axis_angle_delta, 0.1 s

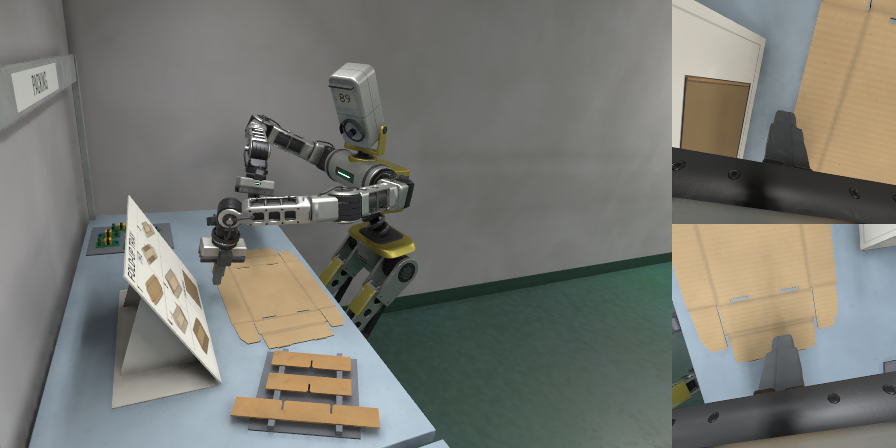R 462 27 140, 19 23 -95, 98 -7 18, 0. L 623 208 48, 10 -21 -97, -99 11 -13, 0. Base. Camera 901 1179 615, -51 -78 -36, -85 52 9

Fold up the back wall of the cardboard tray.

right position: -0.2 5.3 -2.7; rotation: 0.94 -0.33 0.00 3.9; gripper: 0.0
left position: 0.5 0.1 -0.2; rotation: -0.35 -0.93 -0.11 0.7
base: 0.0 0.0 0.0
